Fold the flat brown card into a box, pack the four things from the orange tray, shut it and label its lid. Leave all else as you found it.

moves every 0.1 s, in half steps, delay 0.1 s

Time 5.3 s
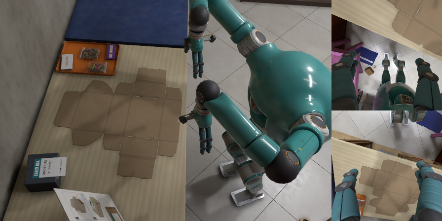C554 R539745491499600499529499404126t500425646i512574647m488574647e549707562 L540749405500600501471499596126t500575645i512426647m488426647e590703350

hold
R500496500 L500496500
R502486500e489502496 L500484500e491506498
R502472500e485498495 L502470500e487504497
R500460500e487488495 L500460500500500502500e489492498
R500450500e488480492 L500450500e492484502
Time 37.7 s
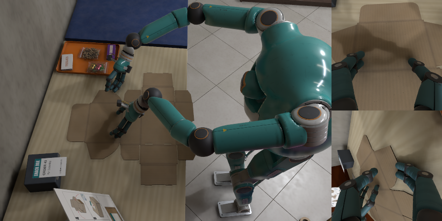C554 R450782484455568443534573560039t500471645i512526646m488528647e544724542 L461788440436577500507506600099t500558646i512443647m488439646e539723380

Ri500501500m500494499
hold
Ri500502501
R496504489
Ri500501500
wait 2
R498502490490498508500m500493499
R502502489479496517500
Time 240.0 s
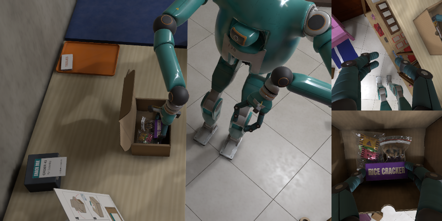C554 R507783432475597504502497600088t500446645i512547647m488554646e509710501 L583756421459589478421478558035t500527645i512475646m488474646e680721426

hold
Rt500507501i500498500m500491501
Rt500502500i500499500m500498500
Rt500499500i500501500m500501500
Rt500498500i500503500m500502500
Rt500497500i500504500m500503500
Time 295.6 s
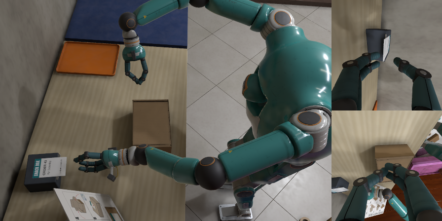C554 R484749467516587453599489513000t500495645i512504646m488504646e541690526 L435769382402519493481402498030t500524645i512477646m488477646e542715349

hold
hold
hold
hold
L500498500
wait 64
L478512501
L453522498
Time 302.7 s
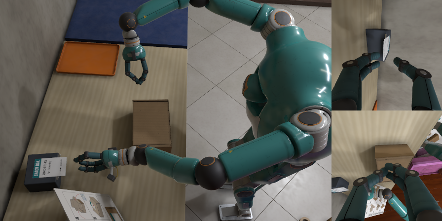C554 R484749467516587453599489513000t500495645i512504646m488504646e541690526 L433769382402519493481402498030t500524645i512477646m488477646e542716351

L442526496
L444520496
L458512497
L477506497
L489502498
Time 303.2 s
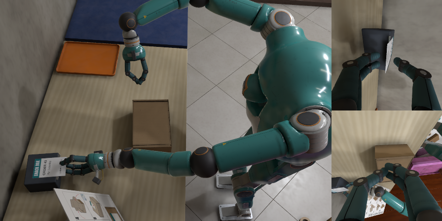C554 R484749467516587453599489513000t500495645i512504646m488504646e541690526 L421773381402519493481402498030t500524645i512477646m488477646e540725364

hold
hold
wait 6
Lt500496500i500504500m500504500
hold
Li500504500m500504500
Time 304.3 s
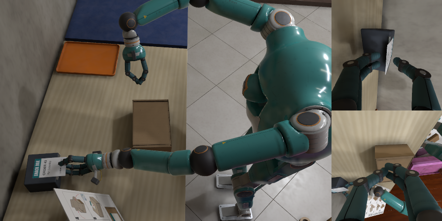C554 R484749467516587453599489513000t500495645i512504646m488504646e541690526 L421773381402519493481402498024t500521645i512480646m488480646e540726365

Lt500496500i500504500m500504500
Li500504500m500504500
Lt500496500i500504500m500504500
Lt500496500i500504500m500504500
Li500504500m500504500
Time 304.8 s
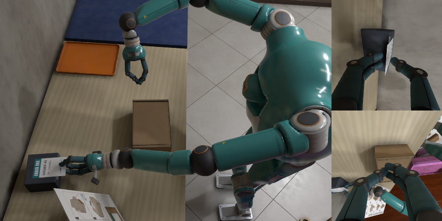C554 R484749467516587453599489513000t500495645i512504646m488504646e541690526 L421773381402519493481402498013t500516645i512485646m488485646e540726365

Lt500496500i500504500m500504500
Lt500496500i500504500m500504500
Li500504500m500504500
Lt500496500i500504500m500504500
Li500504500m500504500
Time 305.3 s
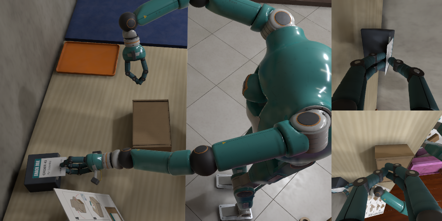C554 R484749467516587453599489513000t500495645i512504646m488504646e541690526 L421773381402519493481402498002t500510645i512491646m488491646e540726365

Lt500496500i500504500m500504500
Lt500498500i500504500m500504500
Lt500497499i500502499m500503499
L500500500t500492496i500505497m500506497
Lt500488494i500508496m500508496
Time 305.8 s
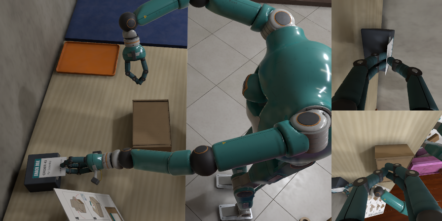C554 R484749467516587453599489513000t500495645i512504646m488504646e541690526 L421773381402519493481402498000t500508645i512494646m488494647e540726365

hold
Lt500488495i500508497m500509496
L500496500
L502492502
L504486501
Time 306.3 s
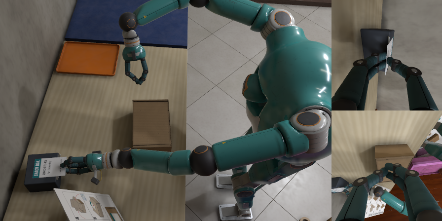C554 R484749467516587453599489513000t500495645i512504646m488504646e541690526 L421772381402519493481402498000t500507645i512494646m488494646e540725364

L511484502
L521480504e498466472
L529478504e500460463
L540472506
L555468507
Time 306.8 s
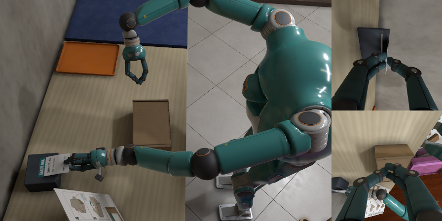C554 R484749467516587453599489513000t500495645i512504646m488504646e541690526 L427768382402519493481402498000t500507645i512494646m488494646e540716356

L563446509
L568436510
L551450507
L523476503
hold
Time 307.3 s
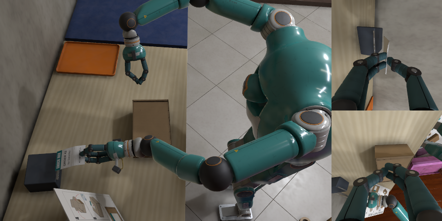C554 R484749467516587453599489513000t500495645i512504646m488504646e541690526 L441756384402520493481402498000t500507645i512494646m488494646e544704344

hold
hold
hold
hold
hold
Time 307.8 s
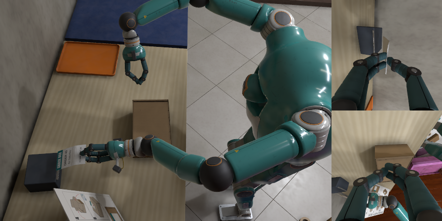C554 R484749467516587453599489513000t500495645i512504646m488504646e541690526 L441756384402519493481402498000t500507645i512494646m488494646e544704344

hold
hold
hold
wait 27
L535490529500500502500
L569478557499502504500e502480498
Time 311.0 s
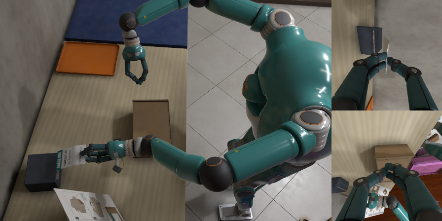C554 R484749467516587453599489513000t500495645i512504646m488504646e541690526 L441756384402519493481402498000t500507645i512494646m488494646e544704344

L586474567499502506500e498480502
L586478567499502506500e496488509
L585488570499502506500
L585492570499502506500
L587504569499502504500
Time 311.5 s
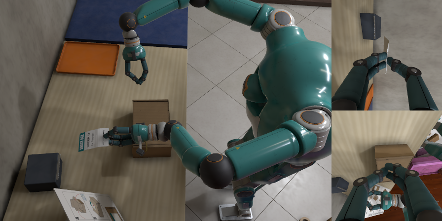C554 R484749467516587453599489513000t500495645i512504646m488504646e541690526 L464750403401514495486401499000t500507645i512494646m488494646e543702347

L587506569499502504500
L585508570501502506500e481526553
L584508568501500506500
L584508568499500506500
L582508566499502504500
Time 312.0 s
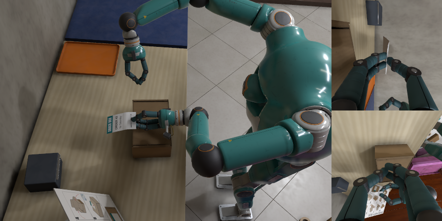C554 R484749467516587453599489513000t500495645i512504646m488504646e541690526 L487752421401509496491400499000t500507645i512494646m488494646e538710361

L572508558499502504500
L562508548
L552506544501502504500e509568531
L535502529e517576504
L515502511498500502500e514550497
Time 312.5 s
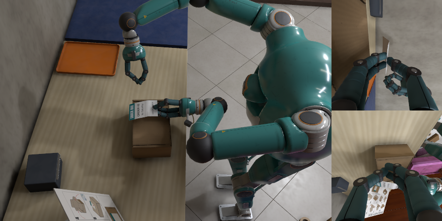C554 R484749467516587453599489513000t500495645i512504646m488504646e541690526 L505754436400506498494400499000t500507645i512494646m488494646e539724371

L503498503e506516499
L500500500500500502500
hold
hold
hold
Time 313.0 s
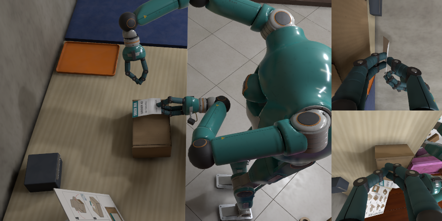C554 R484749467516587453599489513000t500495645i512504646m488504646e541690526 L506754437400505498495400499000t500507645i512494646m488494646e540726371

hold
hold
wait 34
Lt500488493m500508496
hold
hold
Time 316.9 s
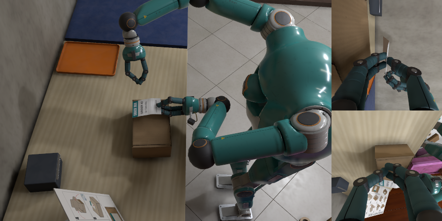C554 R484749467516587453599489513000t500495645i512504646m488504646e541690526 L506754437400505498495400499000t500507645i512494646m488494646e540726371

hold
hold
hold
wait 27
Lt500489495i500509496m500508497
hold
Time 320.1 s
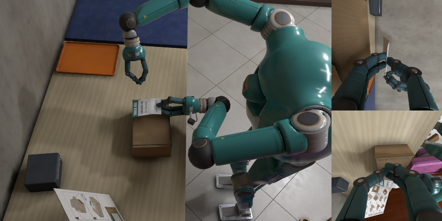C554 R484749467516587453599489513000t500495645i512504646m488504646e541690526 L506754437400505498495400499000t500507644i512494646m488494646e540726371

hold
hold
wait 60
L506514501501500485500
L511526502502500471500
L510526500502500463500
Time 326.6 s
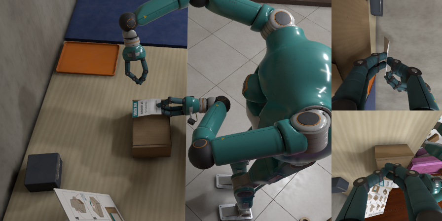C554 R484749467516587453599489513000t500495645i512504646m488504646e541690526 L507756437401512498488401499000t500507645i512494646m488494646e540727370

R500502492 L508520500503502456500
R504512452 L508516500504502452500
R506522407 L506512501502500454500
R509528381 L504508501502500471500
R508530384
